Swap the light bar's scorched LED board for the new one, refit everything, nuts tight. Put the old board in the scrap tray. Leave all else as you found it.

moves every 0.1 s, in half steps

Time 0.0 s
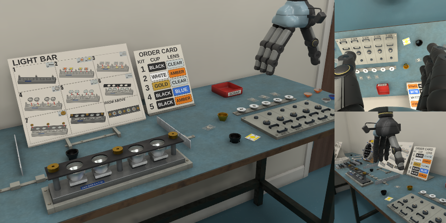C523 R589567491501600500405501467152t500408676i530590678m500590678r470590678e609391452

hold
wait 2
R500498500e503502494
Re505502493
Re506504491
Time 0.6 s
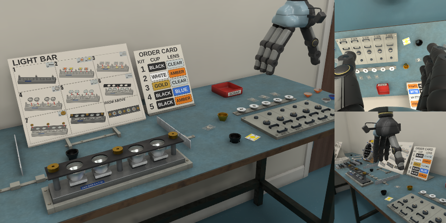C523 R589567491501600500405501467152t500408676i530590678m500590678r470590678e609391452

Re506504491
Re506506487
Re509506485
Re509508483
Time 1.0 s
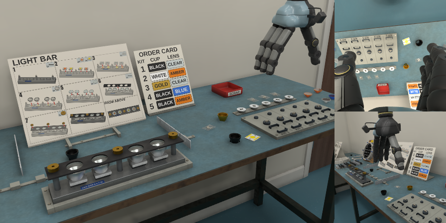C523 R589567491501600500405501467152t500408676i530590678m500590678r470590678e610392449

Re511508484
Re511510480
Re512512478
Re512512478
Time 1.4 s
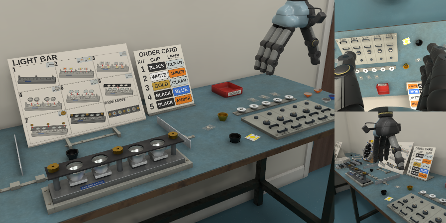C523 R589567491501600500405501467152t500408676i530590678m500590678r470590678e613395445

Re514512476
Re514516474
R500498500e515516472
R500498500e512516474
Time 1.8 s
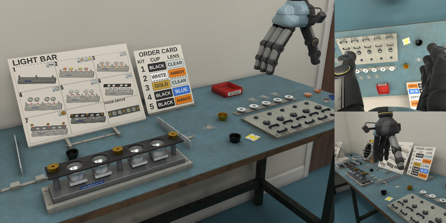C523 R589567491500600500405501467152t500408676i530590678m500590678r470590678e615398439

Re512518474
Re512520474
Re512520474
Re512520474
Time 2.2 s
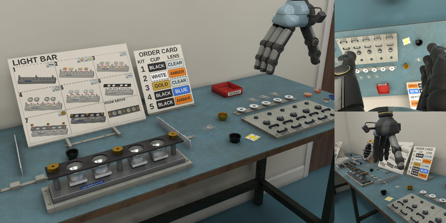C523 R589567491501600500405501468152t500408676i530590678m500590678r470590678e618402433

Re510522473
Re510522473
Re510522473
Re510524473
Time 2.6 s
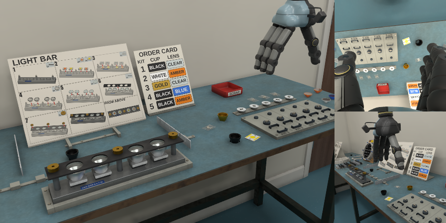C523 R589567491501600500405501468152t500408676i530590678m500590678r470590678e620406427

Re510524473
Re508524473
Re508524473
Re508526475
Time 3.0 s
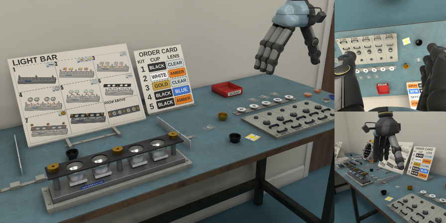C523 R589567491500600500405500468152t500408676i530590678m500590678r470590678e622411422

Re508526475
Re508528475
Re508528475
Re506528475
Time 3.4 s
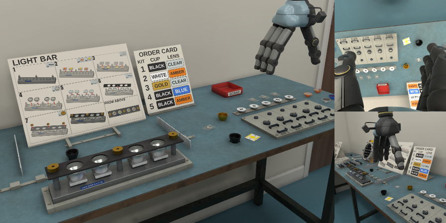C523 R589567491500600500405500468152t500408676i530590678m500590678r470590678e624417416

Re506526479
R500502500e505522483
Re502518486
Re502516488
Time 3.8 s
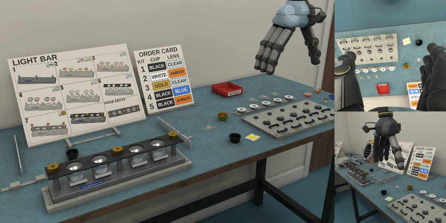C523 R589567491500600500405500468152t500408676i530590678m500590678r470590678e625422412

Re504514490
hold
Re501508496
hold
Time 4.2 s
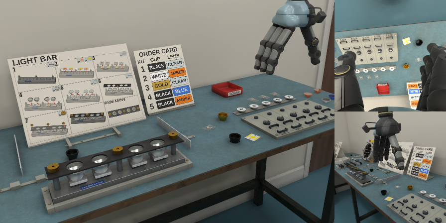C523 R589567491501600500405500468152t500408676i530590678m500590678r470590678e625424410

hold
hold
hold
B501500500
B509500500
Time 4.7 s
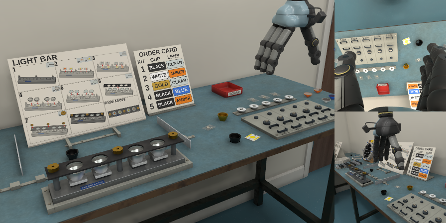C523 R589567491501600500405500468152t500408676i530590678m500590678r470590678e625424410

B524500500
B539500500
B548500500
B549500500
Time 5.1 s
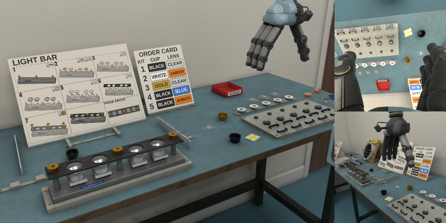C523 R584567505500600500405500468152t500408676i530590678m500590678r470590678e620424424

B542500500
B530500500
B514500500
hold
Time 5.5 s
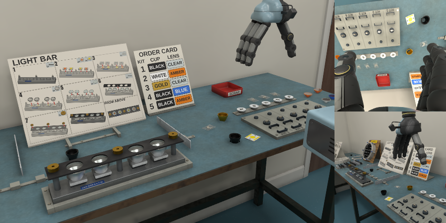C523 R580567517501600499405500468152t500408676i530590678m500590678r470590678e616424436

hold
hold
hold
hold
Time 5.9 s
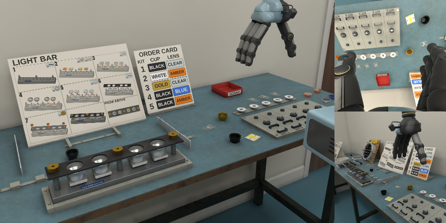C523 R580567517501600500405500468152t500408676i530590678m500590678r470590678e616424436

hold
hold
R470498483
R437496465500498500500
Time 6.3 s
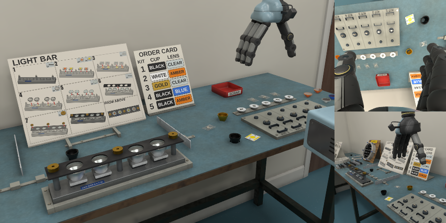C523 R578567516500600500405500468152t500408676i530590678m500590678r470590678e616424435

R411494451500496500500
R403494448500496500500
R400494445
R398492445500496500500
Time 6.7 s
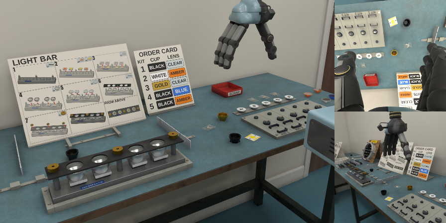C523 R558566505501600500406501466152t500408676i530590678m500590678r470590678e609424432

R398494445
R400494445
R398494445498496502500
R398494443
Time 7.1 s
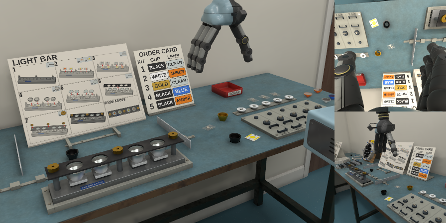C523 R535564494501600500407501463152t500408676i530590678m500590678r470590678e602425431

R400494445500496502500
R400492445
R400494445500496502500
R398496445
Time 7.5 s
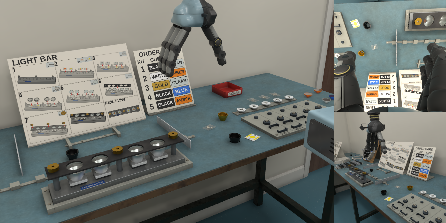C523 R516563484501600500408501462152t500408676i530590678m500590678r470590678e592427432

R398494445500496500500
R400494443500496500500
R400494445500496502500
R400494445
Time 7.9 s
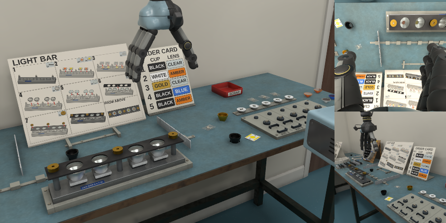C523 R491562471501600500409501459152t500408676i530590678m500590678r470590678e581432432

R400494445500496502500
R404494446
R414494454
R426494459500498502500
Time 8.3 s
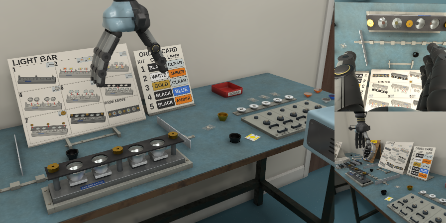C523 R470560460501600500410501457152t500408676i530590678m500590678r470590678e568438432

R442496468
R457498477500498502500
R478498488
R492500497
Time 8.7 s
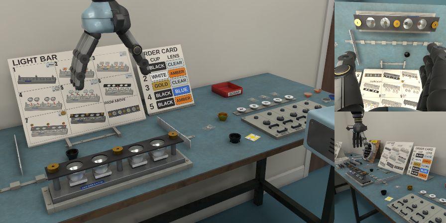C523 R461560455501600500410501456152t500408676i530590678m500590678r470590678e562441432

R500498500
hold
hold
hold
hold
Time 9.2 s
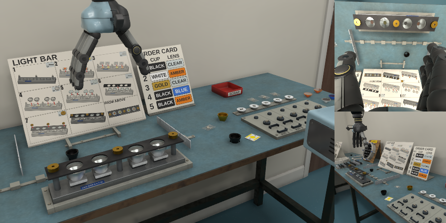C523 R461560455500600500410500456152t500408676i530590678m500590678r470590678e562441432

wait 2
Ri500502499r500502499
Ri500511495r500511495
Ri500517491r500517491
Ri500523487r500523487
Ri500521487r500521487
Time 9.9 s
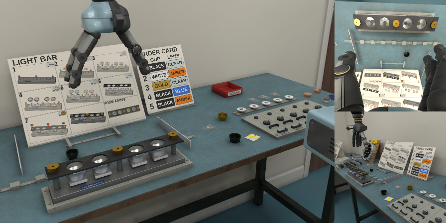C523 R461560455500600500410500456152t500407676i530606670m500590678r470606670e562441432

Ri500518487r500518487
Ri500511491r500511491
hold
hold
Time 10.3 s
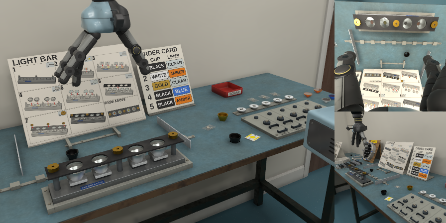C523 R461560455500600500410500456152t500407676i530624658m500590678r470624658e562441432

R503508496500532498500t500504500m500497500
R503518492500566498500t500507500m500493500
R500524486500582500500t500510500m500490500
R502524486500586500500t500510500m500490500
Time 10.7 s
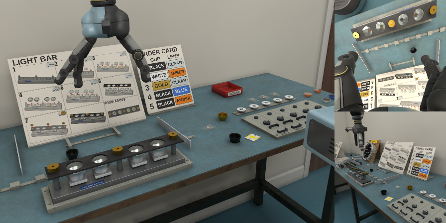C523 R461563453501600500400501494146t500414676i530625657m500583679r470625657e560441428

R504524488500588500500t500510499m500490499
R504524488500590500500t500508499m500490499
R502524486500588500500t500507500m500490500
R502524486500588500500t500506500m500490500
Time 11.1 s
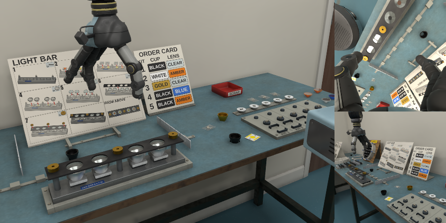C523 R461568451500600499418501557122t500425676i530625657m500570678r470625657e556441421

R502526486500588500500t500507500m500489500
R502526486500590500500t500507500m500488500
R502526486500592500500t500508500m500488500
R502526486500592500500t500508499m500488500
